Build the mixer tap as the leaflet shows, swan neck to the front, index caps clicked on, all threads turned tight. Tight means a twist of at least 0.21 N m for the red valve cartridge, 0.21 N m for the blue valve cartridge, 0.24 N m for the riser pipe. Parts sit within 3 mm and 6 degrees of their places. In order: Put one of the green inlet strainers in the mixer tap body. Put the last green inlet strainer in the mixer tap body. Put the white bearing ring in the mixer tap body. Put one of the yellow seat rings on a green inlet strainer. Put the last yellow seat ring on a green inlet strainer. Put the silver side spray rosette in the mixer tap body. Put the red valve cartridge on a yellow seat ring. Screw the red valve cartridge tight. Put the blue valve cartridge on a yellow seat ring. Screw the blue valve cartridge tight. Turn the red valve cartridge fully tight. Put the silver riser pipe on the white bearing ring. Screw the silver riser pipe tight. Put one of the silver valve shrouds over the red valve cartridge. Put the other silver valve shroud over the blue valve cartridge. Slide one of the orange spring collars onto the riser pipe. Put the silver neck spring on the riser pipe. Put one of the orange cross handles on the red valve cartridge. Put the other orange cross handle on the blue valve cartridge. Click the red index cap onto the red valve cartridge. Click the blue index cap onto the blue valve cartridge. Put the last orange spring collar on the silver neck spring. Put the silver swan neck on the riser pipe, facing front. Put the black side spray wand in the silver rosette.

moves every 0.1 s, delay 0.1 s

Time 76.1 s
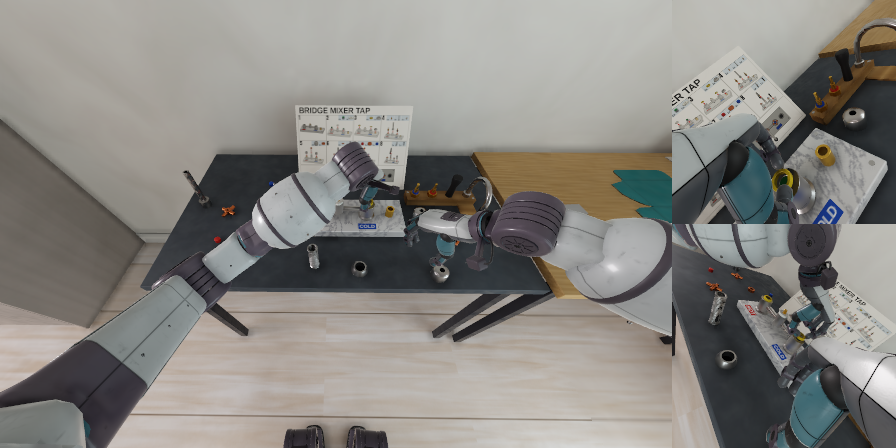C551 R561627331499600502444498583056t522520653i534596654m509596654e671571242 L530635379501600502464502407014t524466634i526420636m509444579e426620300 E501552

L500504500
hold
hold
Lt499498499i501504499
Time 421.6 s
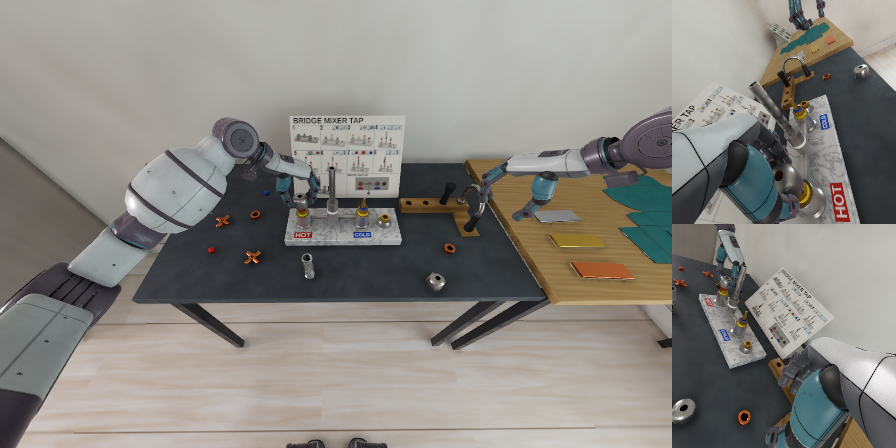C549 R605597351500600500442500582060t521518653i534598655m509598654e678541232 L475623377501600500410501457039t521472653i534413655m509413654e381602287 E500550

L500513500
L499511500
L500508500
L500506500
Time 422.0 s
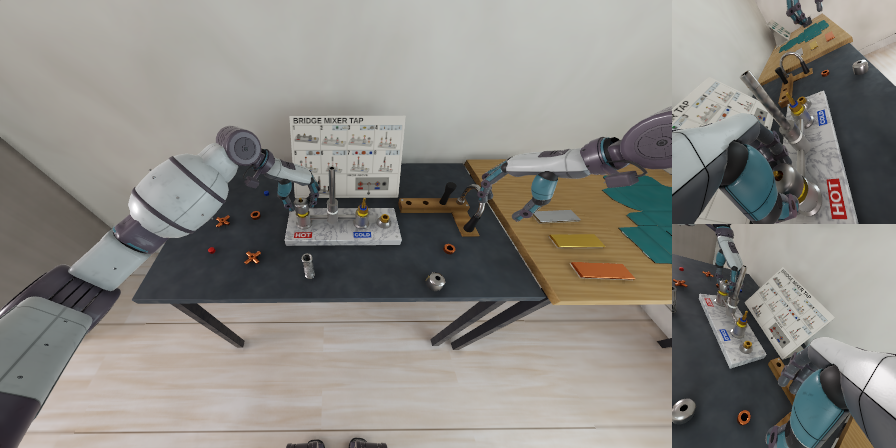C549 R605598351500600500442500582060t521518653i534598655m509598654e678541232 L475628377501600500410501457039t521472653i534413655m509413654e380603285 E500550

L500505500
L500503500
hold
hold
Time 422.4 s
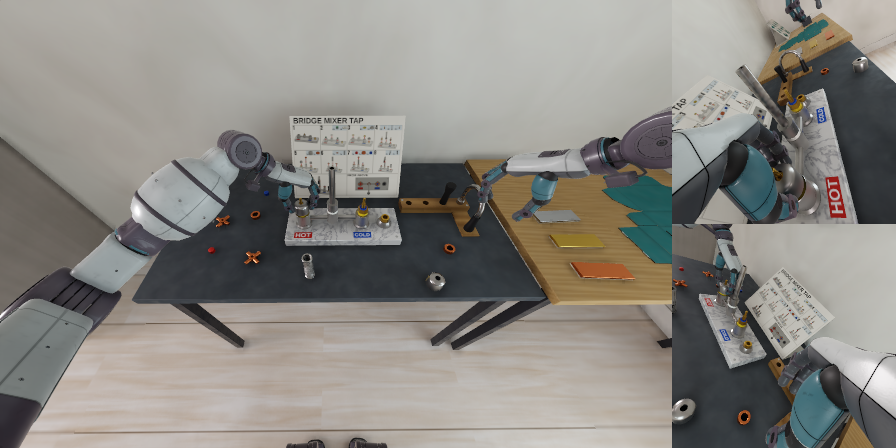C549 R605597351500600500442500582060t521518653i534598655m509598654e678541232 L475630377501600500410501457039t521472653i534413655m509413654e381604285 E500550

hold
R498503498 L500502500
R495506496 L500504500
R491512492501499500500 L500504500
R486518488501498500500 L500503500t501490498i499506499m500504499
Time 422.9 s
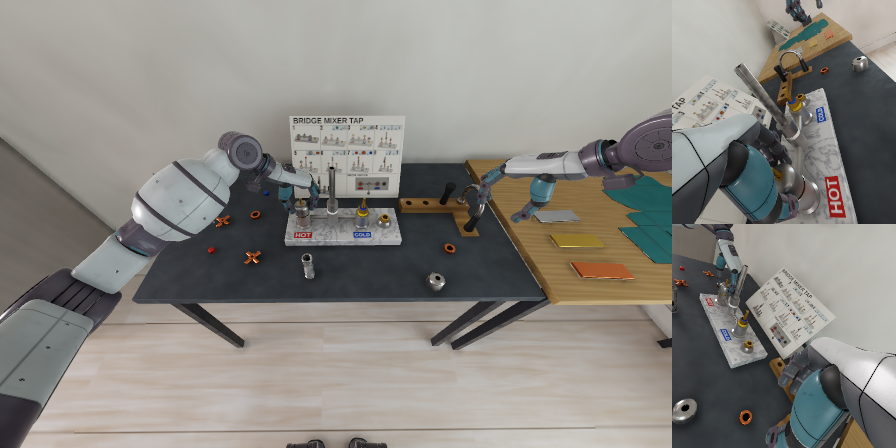C549 R604599350500600500442500582060t521518653i534598655m509598654e678541232 L475632377501600500410501457039t521472653i534413655m509413654e381604284 E500550

R481525483 L500502500t500497500i500502500m500501500
R476530481500498500500 Lt500501500i500499500m500499500
R473534479501497501500 L500500500
R472535478501497501500 Li500499500m500499500
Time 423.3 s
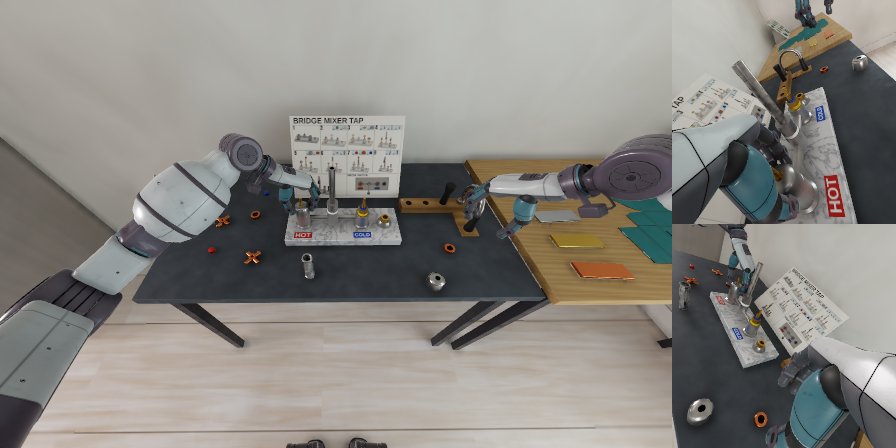C549 R597609344500600500440500580060t521518653i534598655m509598654e678541231 L475632377501600500410501457041t521473654i534412655m509413654e381605284 E500550

R473535476 Lt500501500i500499500m500499500
R472535477501498500500 Lt500503500i500497500m500497500
R473535478501497501500 Lt500507500i500493500m500493500
R475533480501497501500 Lt500506500i500494500m500494500
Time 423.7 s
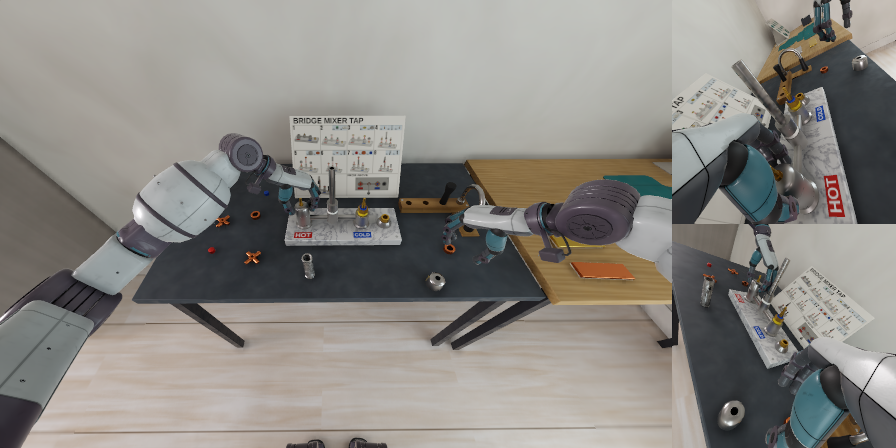C549 R585624334499600502438498578060t521518653i534598655m509598654e678544231 L475632377501600500410501457044t521475654i534410655m509411654e381605284 E500550

R482529484 L500496500t500503500i500497500
R488525490500499500500 L500489500
R494519495 L500478500
R498512498 L500470500
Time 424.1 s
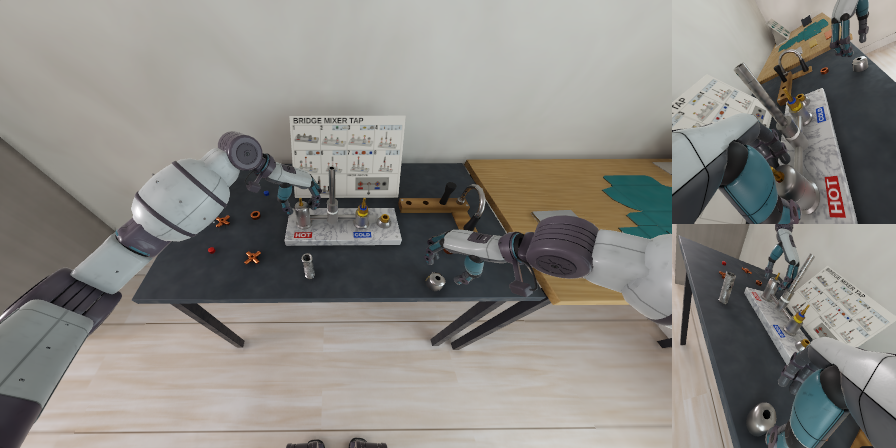C549 R577636327499600502435497576060t521518653i534598655m509598654e677549234 L475630377501600500410501457055t521480654i534405655m509405654e381604285 E500550

R500506500 L499459500500499500500
L496455501500498500500
L483470505500492500500
L468492509500485500500t500496500i500503500m500502500
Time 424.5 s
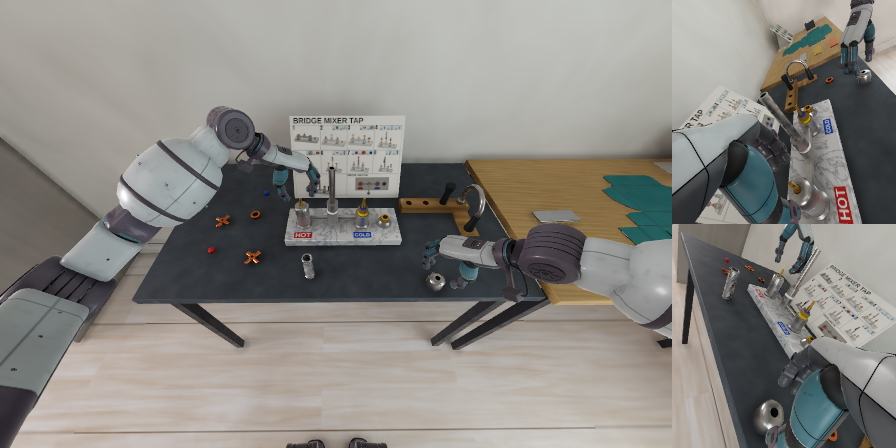C549 R577640327499600502435498576060t521518653i534598655m509598654e677550235 L475617377501600500410501456055t521480654i534405655m509405654e380598289 E500550

L460508511500481500500t500497500i500501500m500501500
L459513512500481499500t501493499i500503499m500502499
L460515513500481500500t500498500i500502500m500501500
R501500500 L460516512500481500500t500498500i500502500
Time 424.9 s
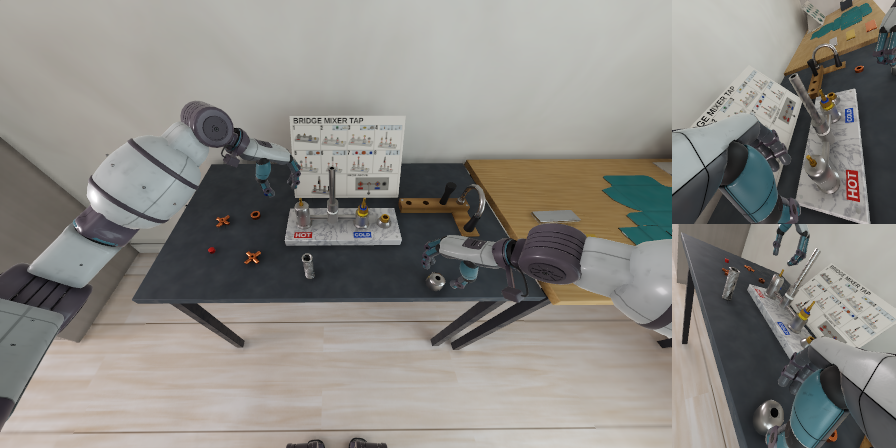C549 R577640327499600502435497576060t521518653i534598655m509598654e677550235 L462614381501600500421501438050t521477654i534406655m509406654e372597282 E500550

L460515512501481500500t500495499i500504500m500503500
L460516512501481501500t500501500i500501500m500502500
L460518512501481501500
L461522512501482500500
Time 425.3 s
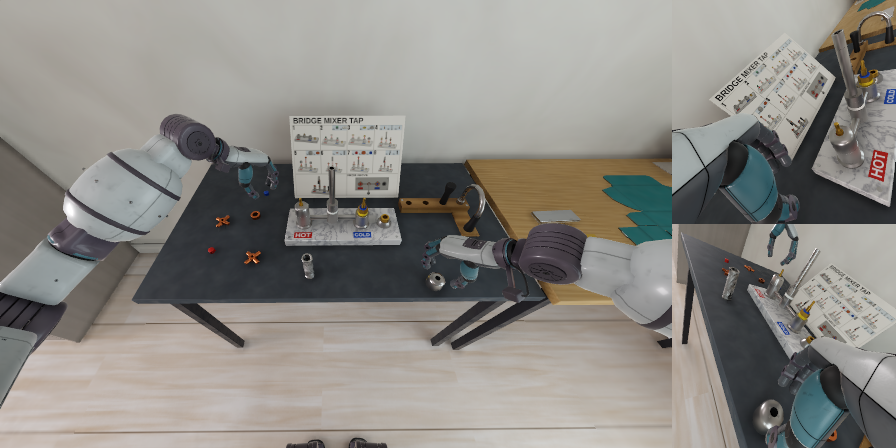C549 R577640327499600502435497576060t521518653i534598655m509598654e677550235 L442621386502600501445502417042t522472653i534410655m509409654e367598274 E500550

R500500500 L468534510500485500500i500499500e494506484
L477542508500489501500e498509487
L488543504501494501500
L496537501
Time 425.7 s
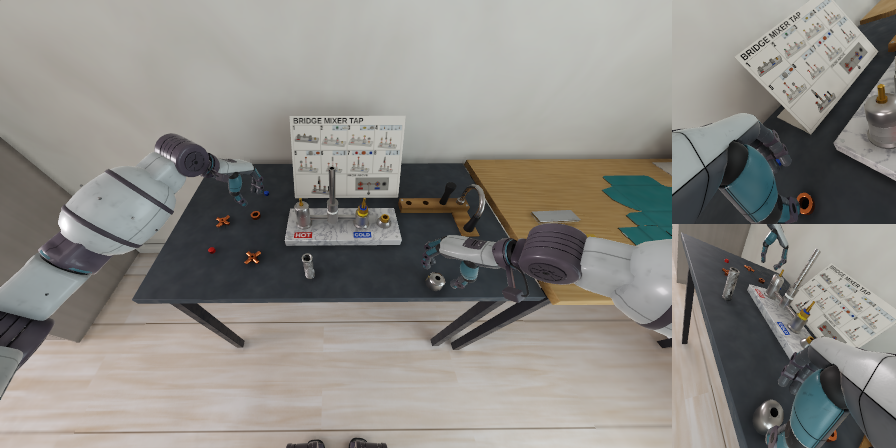C549 R577640327499600502435497576060t521518653i534598655m509598654e677550235 L430632390502600501463501407046t521475653i534409655m509409654e364600267 E500550

L500526500
L501516500
L501507500
hold
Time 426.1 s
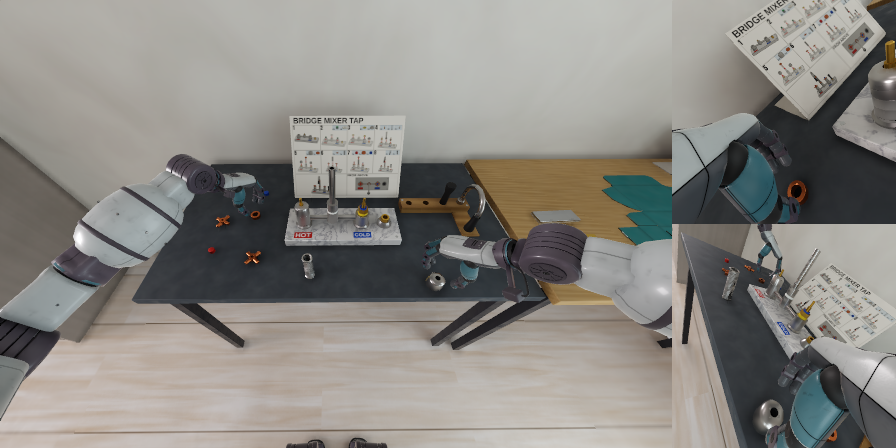C549 R577640327499600502435497576060t521518653i534598655m509598654e677550234 L427646391501600502466502406046t521476653i534409655m509409654e366604265 E500550

hold
R500503500
R499508500
R499514500e499504505
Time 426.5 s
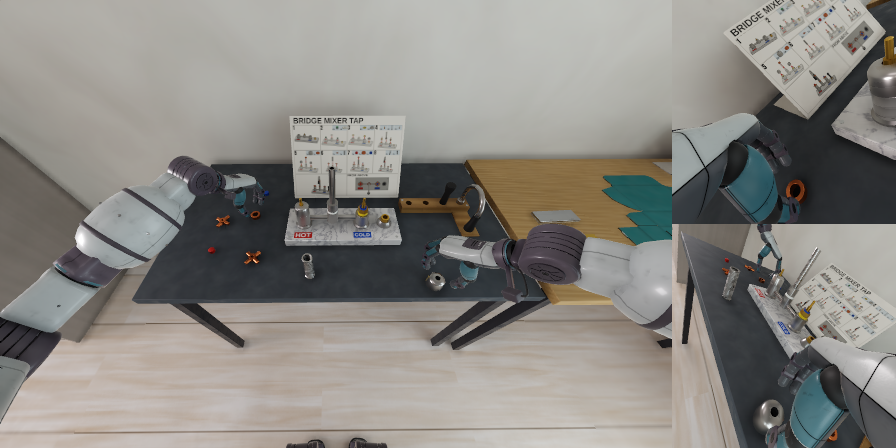C549 R577640327499600502435497576060t521518653i534598655m509598654e677550235 L428646391501600502466502406046t521476653i534409655m509409654e366604264 E500550

R499519500e499504507
R500520500
R500519500
R501514500 L500500500500499500500
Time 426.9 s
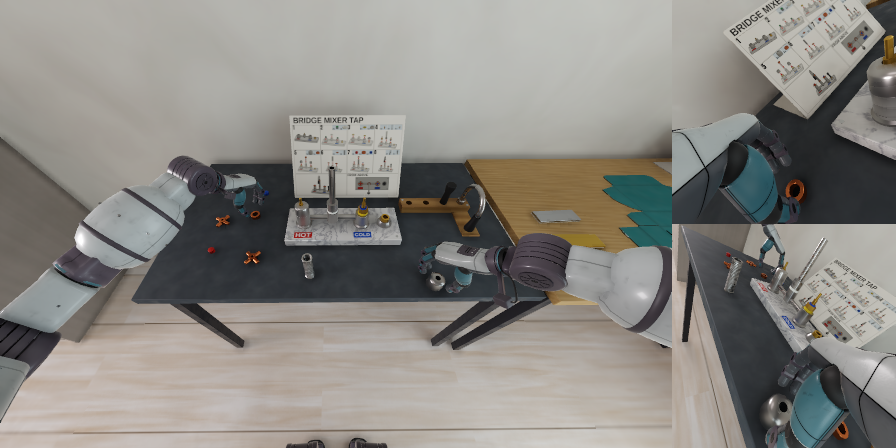C549 R576648327499600502435497576060t521518653i534598655m509598654e676552237 L428646390501600502466502406046t521476653i534409655m509409654e366604264 E500550

R500509500
R500504499
R500502499
hold
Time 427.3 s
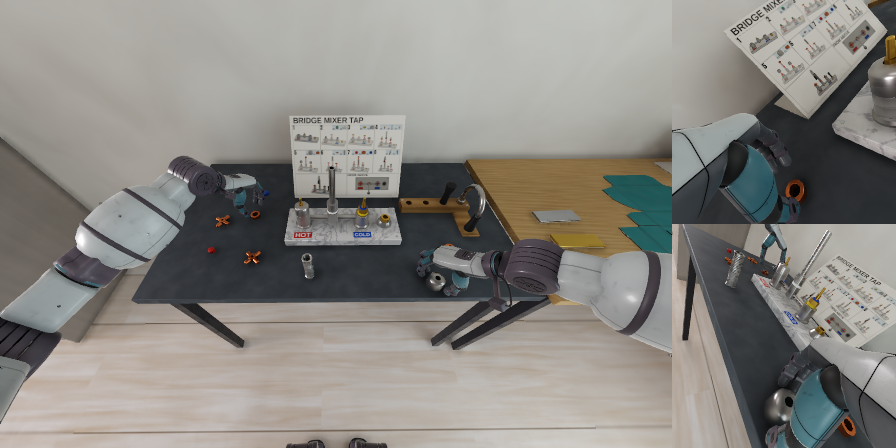C549 R577651327499600502435497576060t521518653i534598655m509598654e676554238 L428646390501600502467502406046t521476653i534409655m509409654e366604264 E500550

Rt500502500i500498500m500498500
Rt500505500i500495500m500495500
hold
Rt500505500i500495500m500495500
Rt500504500i500495500m500495500
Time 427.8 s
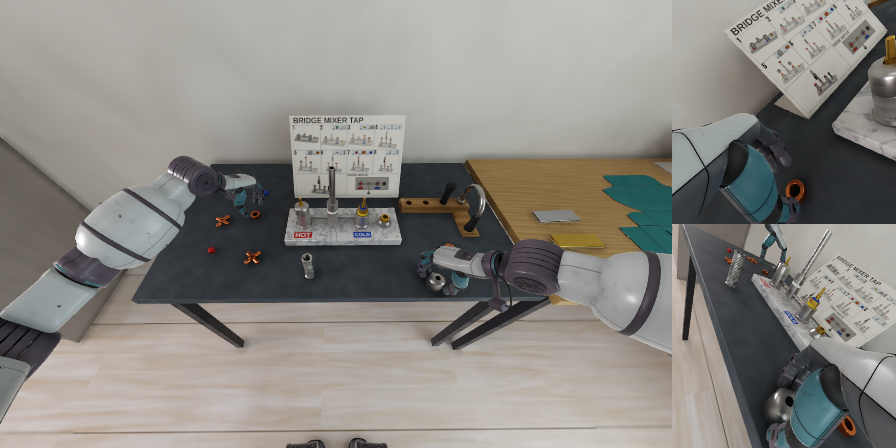C549 R577651326499600502435497576052t521521653i534594655m509594654e676554238 L428646390501600502467502406046t521476653i534409655m509409654e366604264 E500550

Rt500504500i500495500m500495500
Rt500504500i500495500m500495500
Rt500504500i500495500m500495500
Rt500499500i500495500m500499500
Rt500503499i500499499m500499499
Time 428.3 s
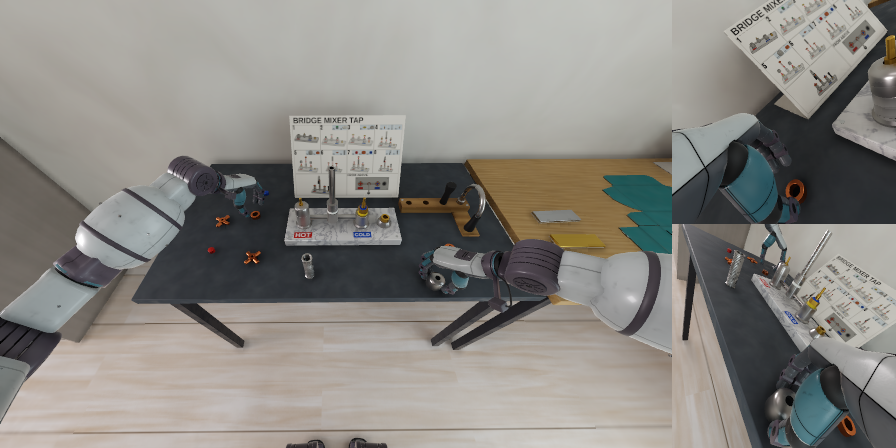C549 R577651326499600502435497576042t522526653i534588655m509588655e676554238 L428646390501600502467502406046t521476653i534409655m509409654e366604264 E500550

Rt500509498i499497499m500497499
Rt501516497i499496499m500494498
Ri499494499
Ri499493499m500493498
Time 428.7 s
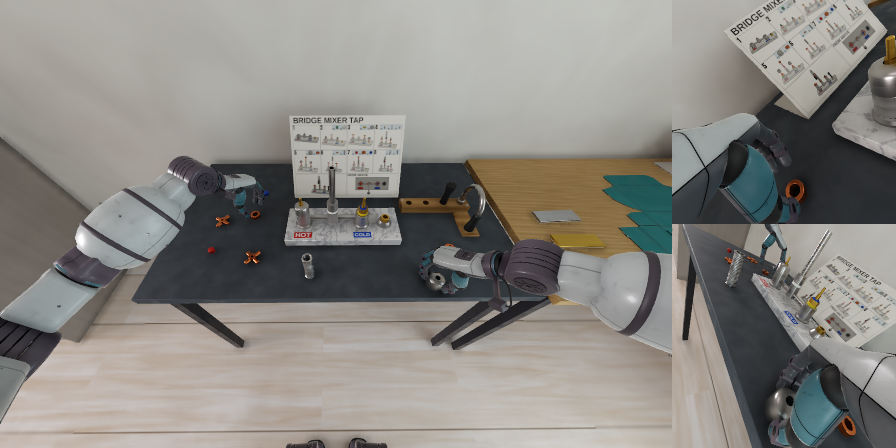C549 R577651326499600502435497576040t521527653i533587654m509587654e676554238 L428646390501600502467502406046t521476653i534409655m509409654e366604264 E500550

hold
hold
R500496500
R499490501
R496482504
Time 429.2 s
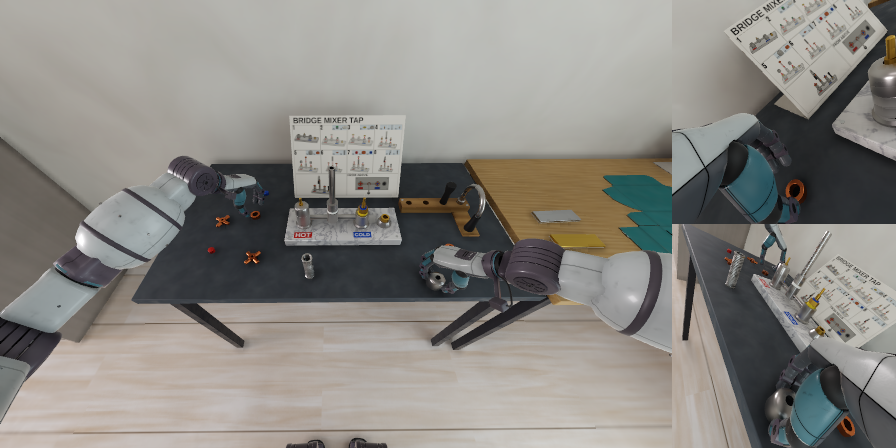C549 R577650326499600502435497576039t521527653i533587655m509587654e676554238 L428646390501600502467502406046t521476653i534409655m509409654e366604264 E500550

R492475508
R484473518
R475475527
R469476532
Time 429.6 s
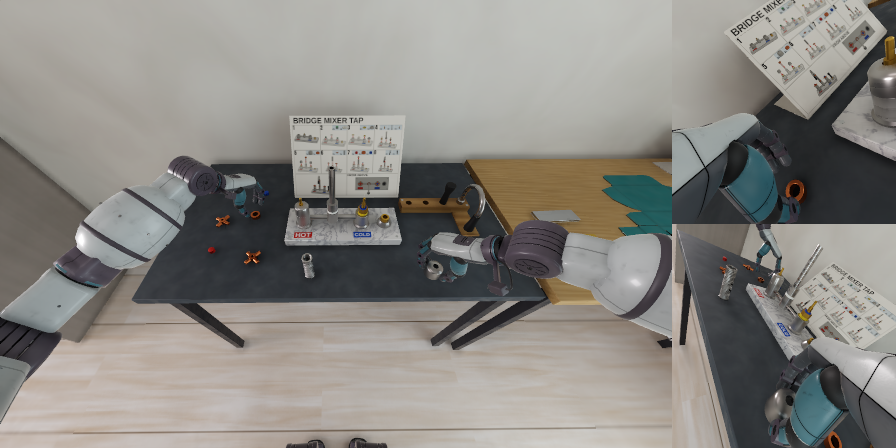C549 R571640332499600502435497576039t521527653i533587655m509587654e676554240 L428646391501600502467502406046t521476653i534409655m509409654e366604265 E500550

R468476534
R467476534
R467476534
R467476534
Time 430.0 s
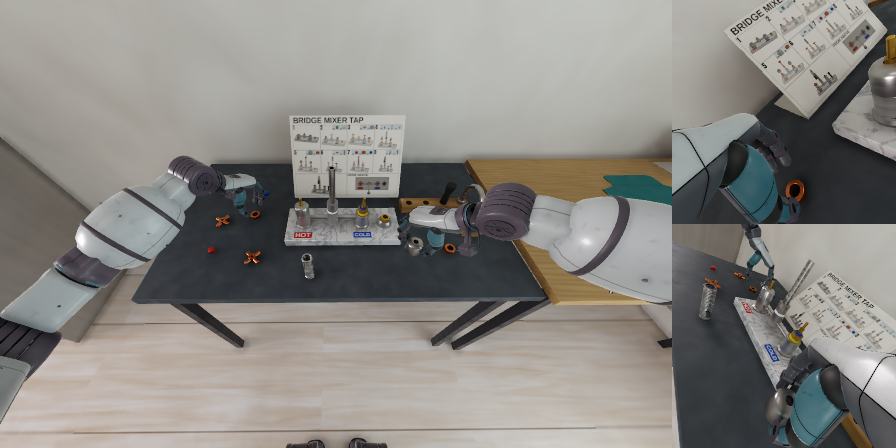C549 R557630345499600502435498576039t521527653i533587655m509587654e670562256 L428646390501600502467502406046t521476653i534409655m509409654e366604264 E500550

R467476534e479509543
R467475534e477505543
R468475534e475504542
R468476534e473504542
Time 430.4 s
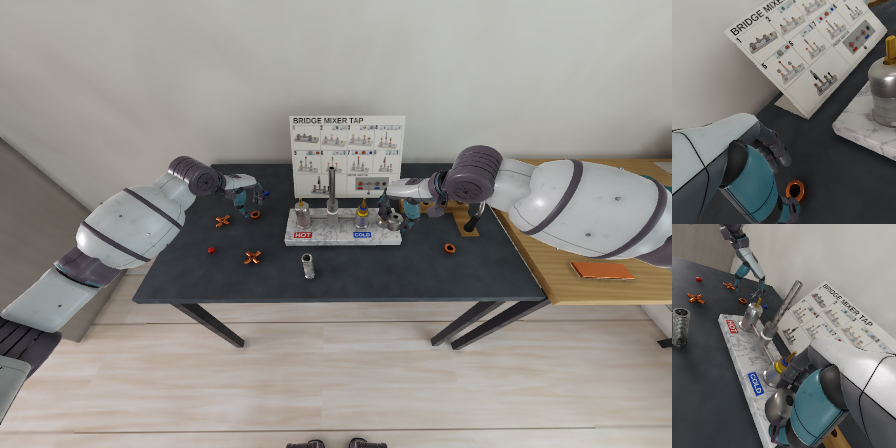C549 R545621358499600502435498576039t521527653i533587655m509587654e660567275 L428646391501600502467502406046t521476653i534409655m509409654e366604264 E500550

R468476533e472502541
R468476533e471500539
R470480531e472499534
R478496522
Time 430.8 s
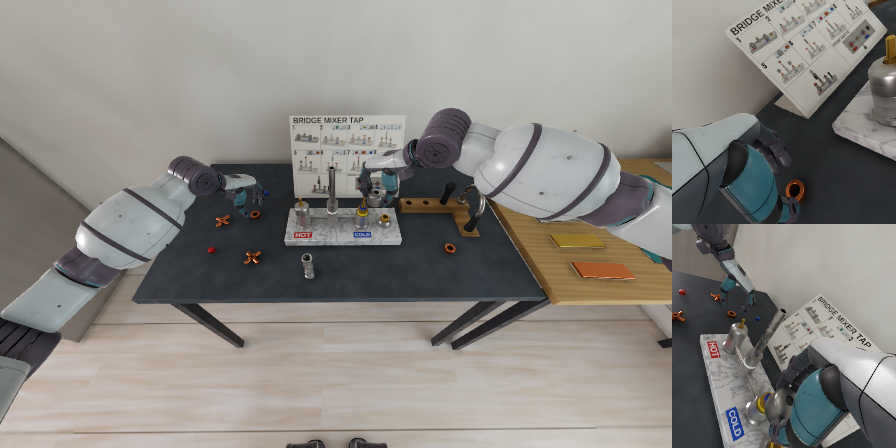C549 R529610373499600502435498576039t521527653i533587655m509587654e648567292 L428646391501600502467502406046t521476653i534409655m509409654e366604264 E500550

R487513513
R495524505
R499525501
R501521499 L500499500
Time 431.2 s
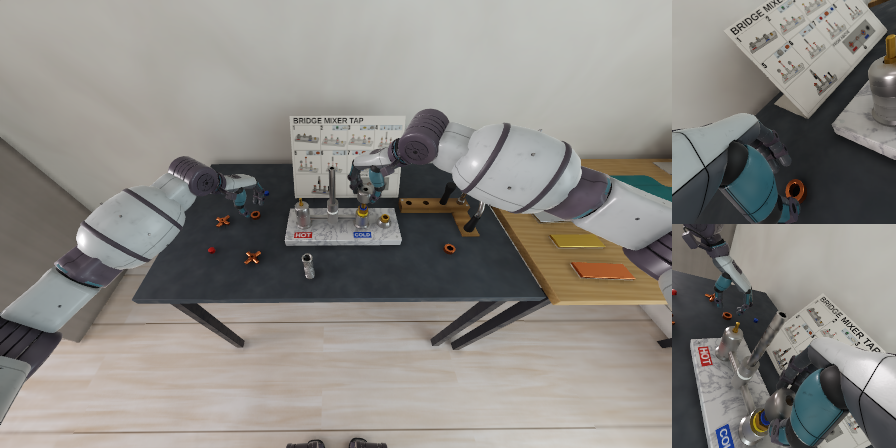C549 R524616379499600501435498576039t521527653i533587655m509587654e640570299 L428647391501600502467502406046t521476653i534409655m509409654e366604264 E500550

R501513500
R500506500
hold
hold
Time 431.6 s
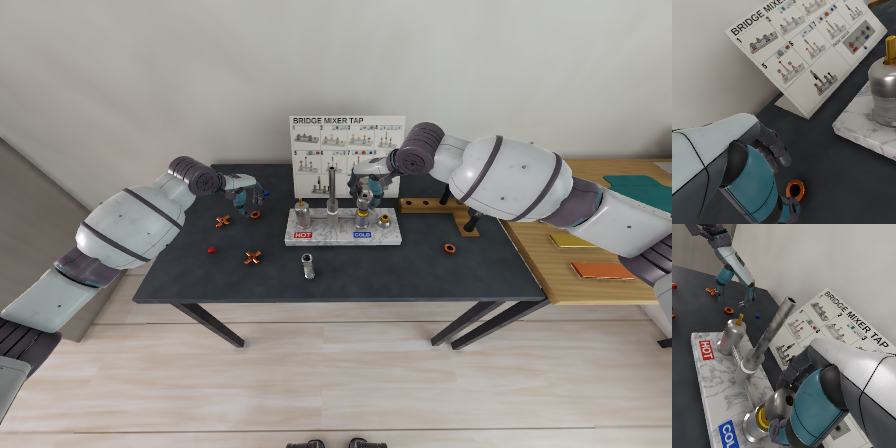C549 R524621379499600502435498576039t521527653i533587655m509587654e640573298 L428646391501600502467502406046t521476653i534409655m509409654e366604264 E500550

hold
R500504500
R500508500
R500512500
R500513500
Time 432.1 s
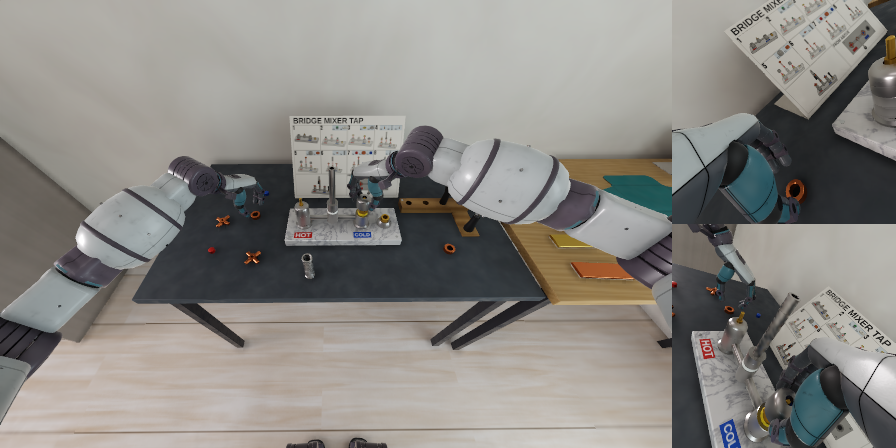C549 R524623379499600502435497576039t521527653i533587655m509587654e640574297 L428646391501600502467502406046t521476653i534409655m509409654e366604264 E500550

R500512500
R500509500e501501499
R500506500
R500505499
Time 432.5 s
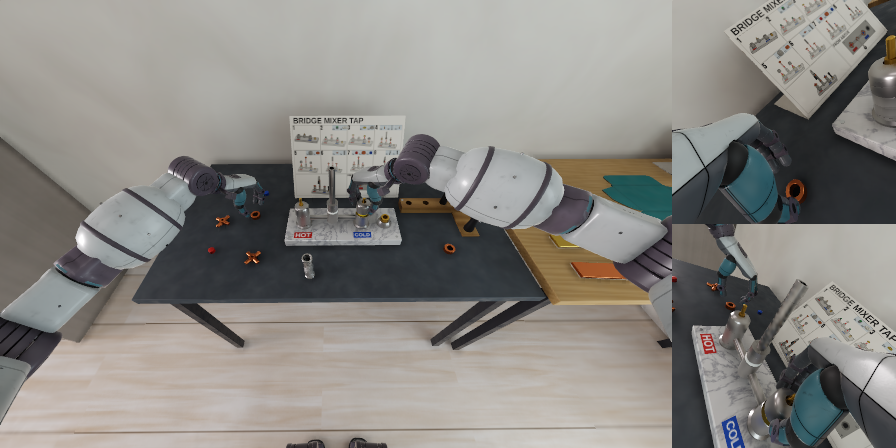C549 R524627379499600502435498576039t521527653i533587655m509587654e640576297 L428646391501600502467502406046t521476653i534409655m509409654e366604264 E500550

R500503499
hold
hold
hold
R500501500 L500504500
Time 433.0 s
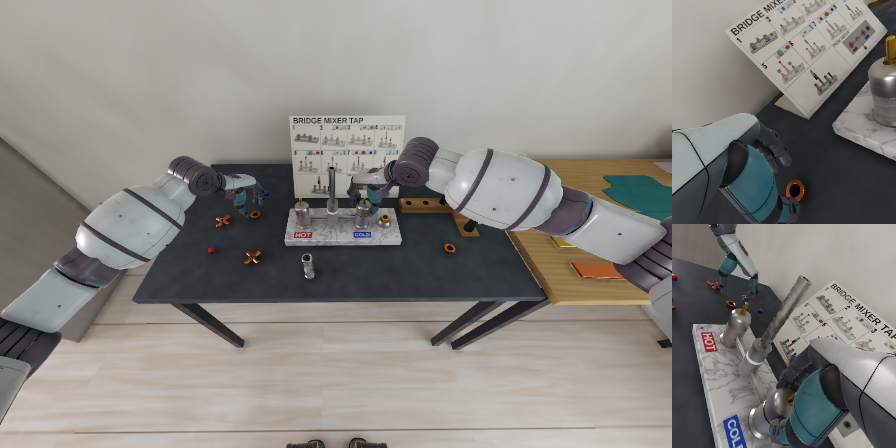C549 R524628378499600502435498576039t521527653i533587655m509587654e640576297 L428646391501600502467502406046t521476653i534409655m509409654e366604264 E500550

R500503500t501511499i500494499m499494499 L499509500
R500505501t501510499i500495499 L499515500
R500504501t501508499i500496499m500496499 L500518500
R500503500t500503499i500499499m500499499 L500517500
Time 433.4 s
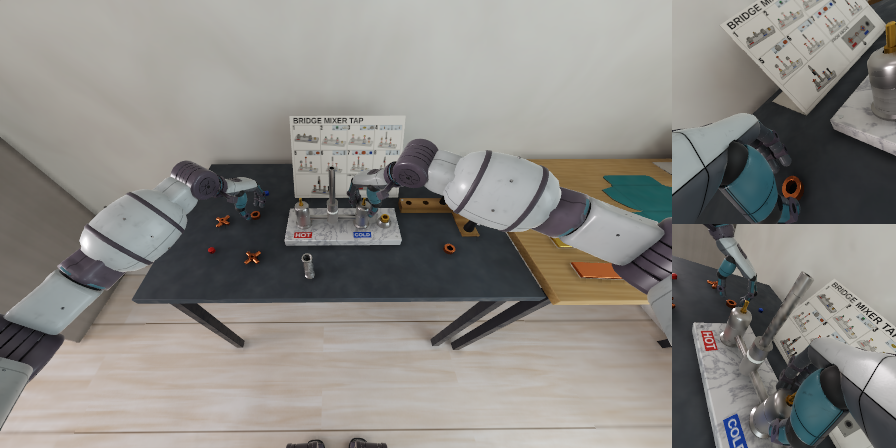C549 R524630379499600502435498576040t522527653i534587655m509587655e640577297 L427651391501600502467502406046t521476653i534409655m509409654e366605264 E500550

Rt500500499i500501500m501501500 L500512500
hold
Rt500499500i499501500m500501500 L500502500
Ri499501500m500501500
Rt500497500i499503500m500503499 Lt500496500i500504500m500503500
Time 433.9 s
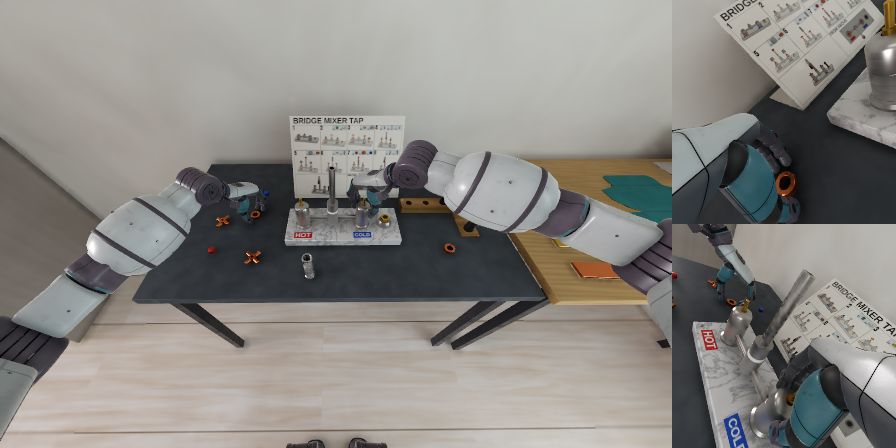C549 R524630379499600502435497576043t521525653i533588655m509589655e640577297 L427655391501600502467502406047t521476653i534409655m509409654e367607263 E500550

Rt500495500i500507500m500507500 Lt500495500i500505500m500504500
Rm500506500 Li500505500m500504500
Rt500498500i501504500 Lt500495500i500505500m500504500
Lt500495500i500505500m500504500
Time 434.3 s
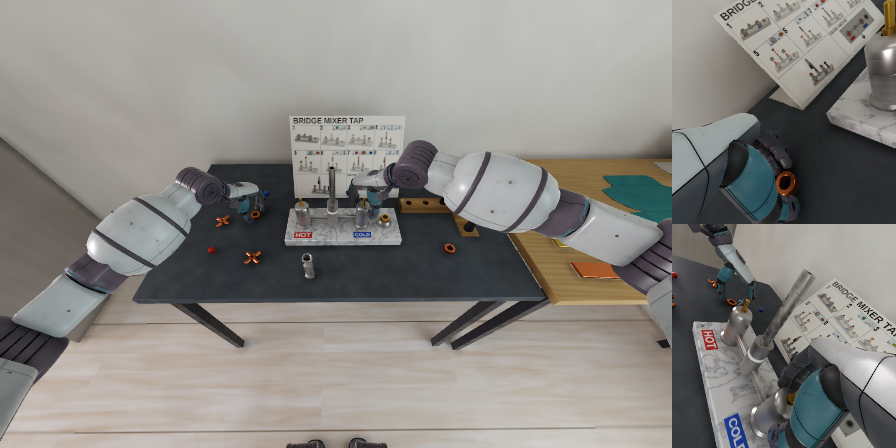C549 R524630379499600502435497576054t521521653i533595655m509595654e640577297 L427655391501600502467502406039t521473653i534414655m509413654e367607263 E500550

Lt500495500i500505500m500504500
Lt500494500i500506500m500504501
Lt500494500i500506500m500504501
Lt500494500i500506500m500505500
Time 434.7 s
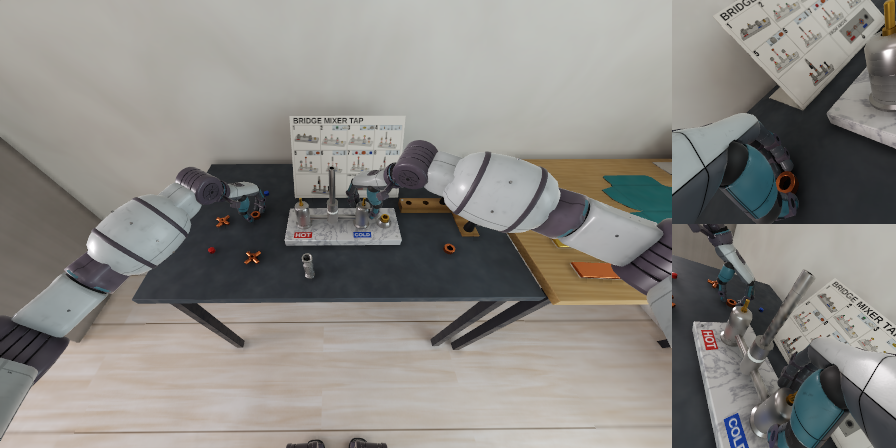C549 R524630379499600502435497576054t521521653i534595655m509595654e640577297 L427655391501600502467502406030t521469654i534420655m509418655e367607263 E500550

Lt500499500i500501500m500506500
Lt500499499m500506499
Lt500495499i499504499m500501499
Lt501491498i499506499m500501499
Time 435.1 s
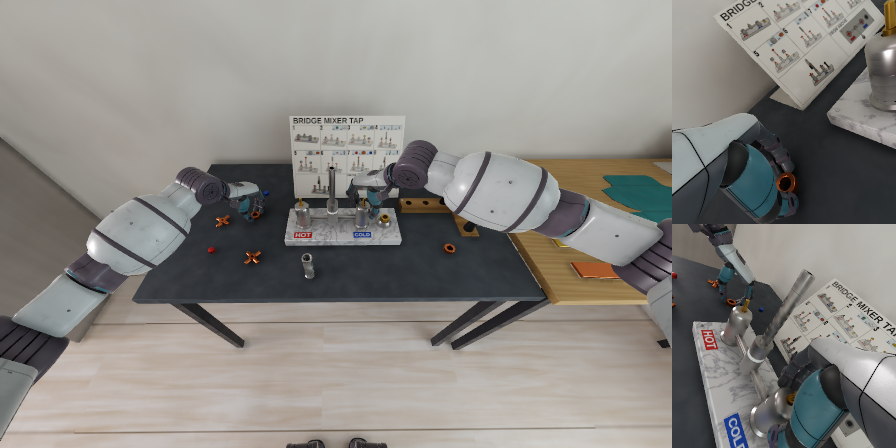C549 R524630379499600502435497576054t521521653i534595655m509595654e640577297 L427655391501600502467502406027t521469654i534422655m509423655e367607263 E500550

Lt501487497i499507498m500502498
Lt501486497m499504498
hold
hold
hold
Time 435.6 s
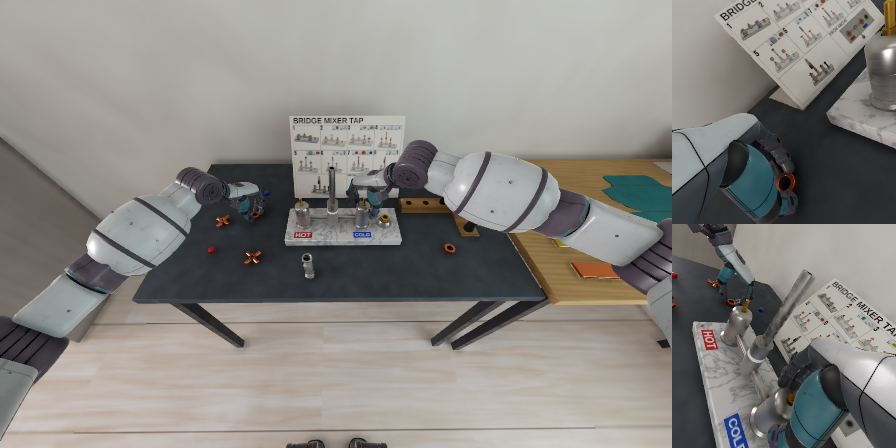C549 R524630379499600502435497576054t521521653i534595655m509595654e640577297 L427655391501600502467502406024t521467653i534423655m509422654e367607263 E500550

R500498500
R500493500
R500486501
R500477501
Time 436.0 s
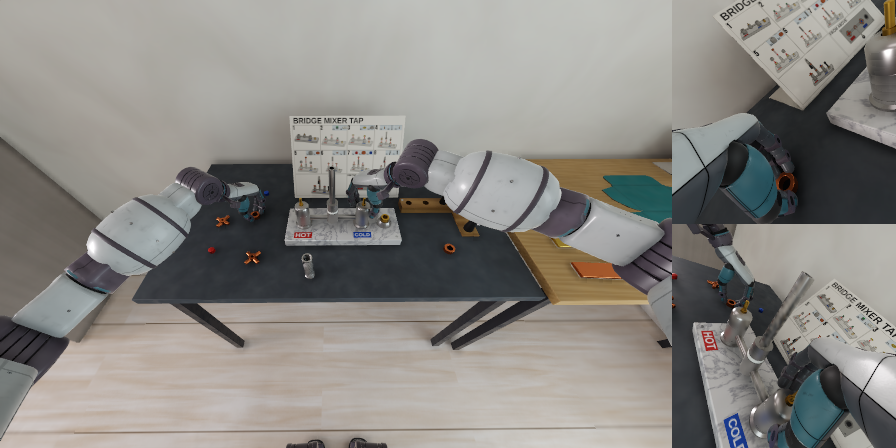C549 R524629378499600502435497576054t521521653i534595655m509595654e640577297 L427655391501600502467502406024t521467653i534423655m508422654e367607263 E500550

R500467500
R502458500e504480505
R513465497t500504500i500497500m500497500e512480496
R531485491t500503500i500499500m500499500e524486479
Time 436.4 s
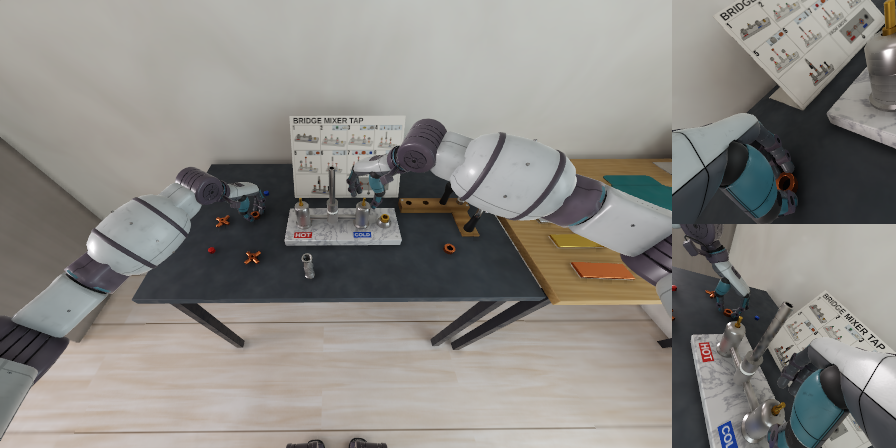C549 R525616378499600502435497576054t521521653i534595655m509595654e641571298 L427655391501600502467502406024t521467653i534423655m508422654e367607263 E500550

R544504486t500507500i500497500m500497500e531492466
R550513484t500501500i500498500e533494460
R549516484t500501500e531493459
R548516485t500504500i500497500m500497500
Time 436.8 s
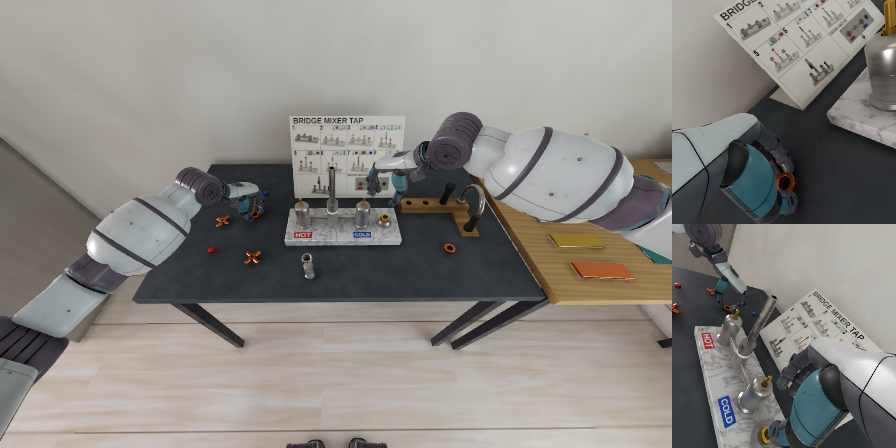C549 R541614374499600503435497576046t522526653i534592655m509592654e652566287 L427655391501600502467502406024t521467653i534423655m508422654e367607263 E500550

R548515485500500500500t500499500i500499500m500499500
R549516485
R549516485
R548515485
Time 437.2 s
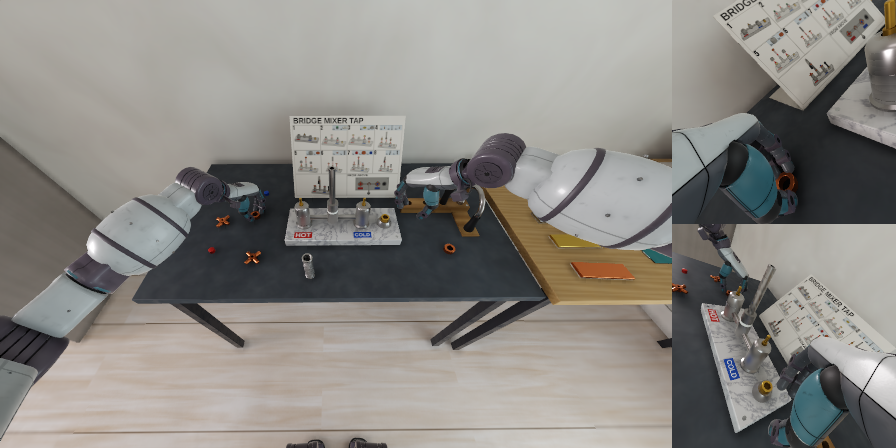C549 R559620368499600503435497576043t521527653i534590655m509590654e664563269 L428655391501600502467502406024t521467653i534423655m508422654e367607263 E500550

R548515485
R548516485
R545520486
R540526488500500501500
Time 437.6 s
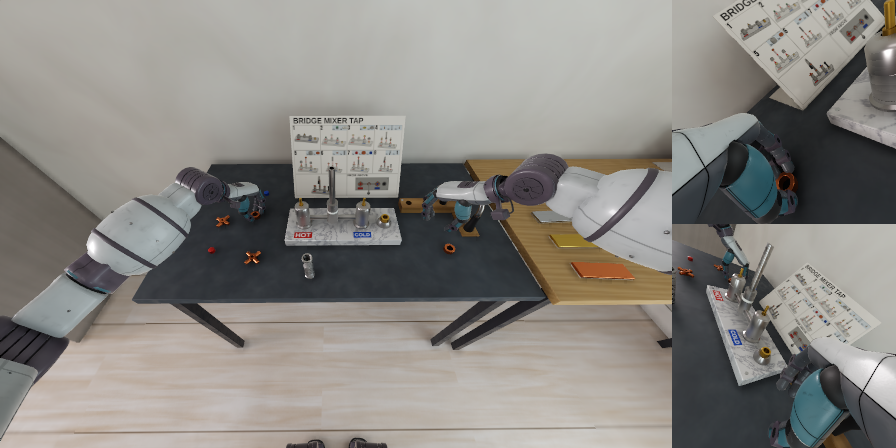C549 R582627362498600503435496576046t521525653i534591655m509591654e672558253 L427655391501600502467502406024t521467653i534423655m508422654e367607263 E500550

R530530490
R519531494e502498493
R508526497 Lt500489498i499507498m501504499
R502518500
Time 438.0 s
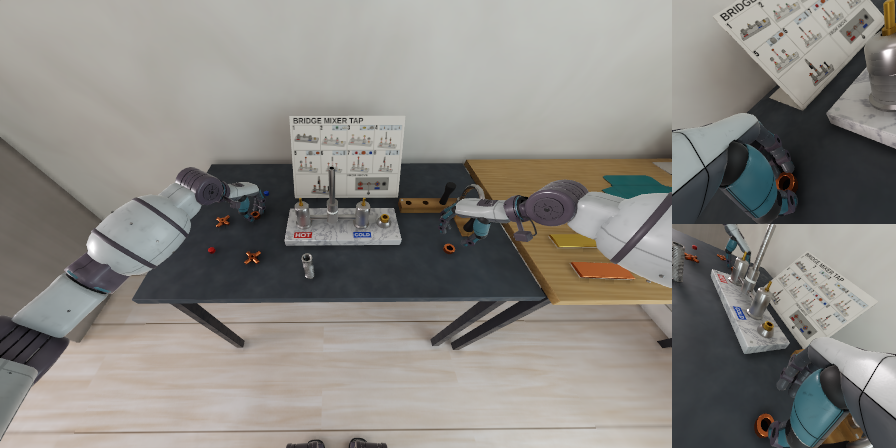C549 R595637358497600503435496576046t521525653i534591655m509591654e674555245 L427655391501600502467502406024t521466653i534423655m508422654e367607263 E500550

R500510500
R500504500
hold
hold
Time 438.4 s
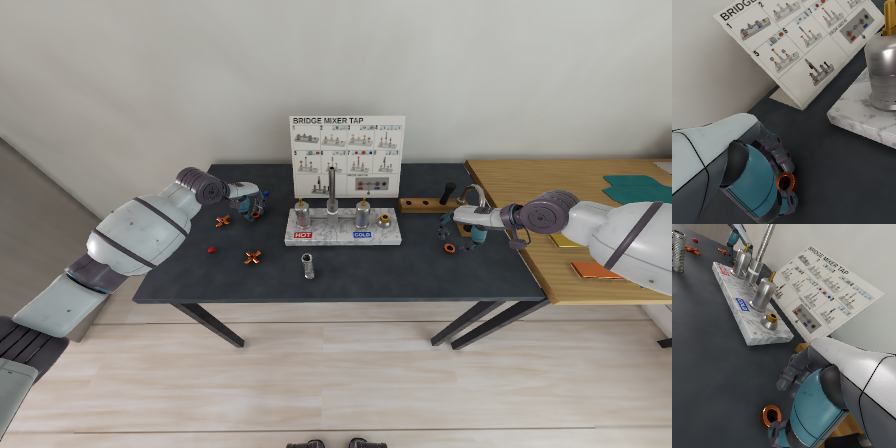C549 R596644358497600503435496576046t521525653i534591655m509591654e674556246 L427655391501600502467502406024t521467653i535423655m509422654e367607263 E500550

hold
L499497500
L499491500
L500479500
L500469500
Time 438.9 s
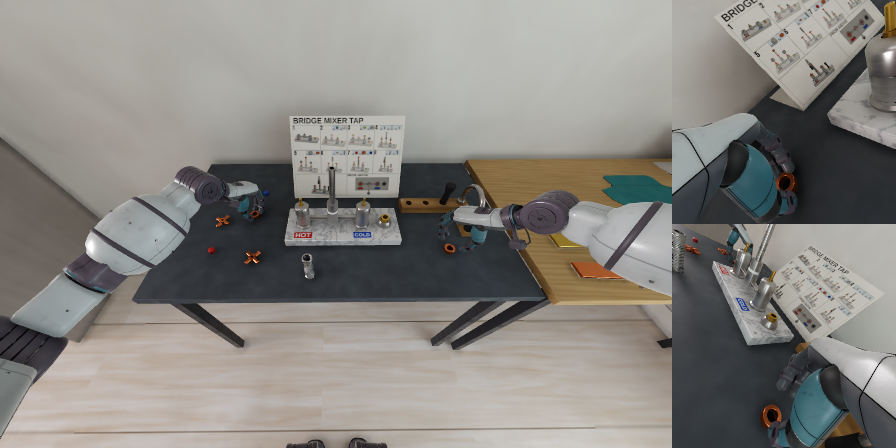C549 R596644358498600503435496576046t521525653i534591655m509591654e674556246 L427654390501600502467502406024t520466653i535423655m509421654e367607263 E500550

L500457500
L501450500
L503446499
L506447499e496481514
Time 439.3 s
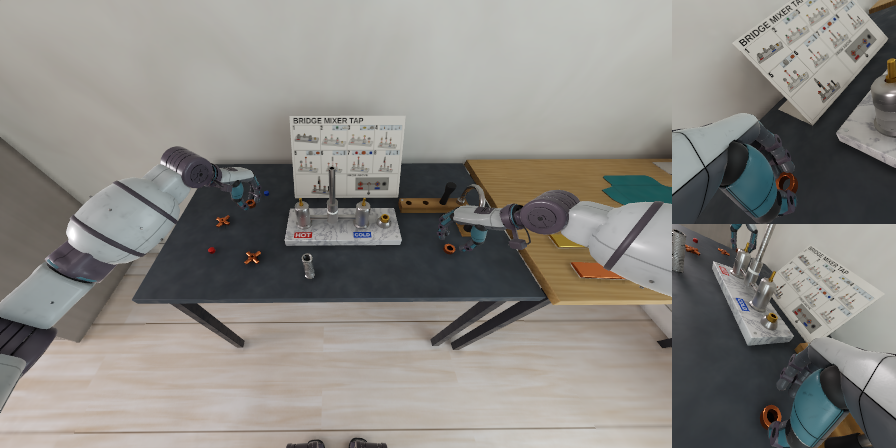C549 R596644358498600503435496576046t521525653i534591655m509591654e674556246 L427637391501600502467502406024t520466653i535423655m509421654e364601266 E500550

L517450497499498500500e501485518
L528456495499495500500
L539464492500493500500
L545470492500493500500t502489497
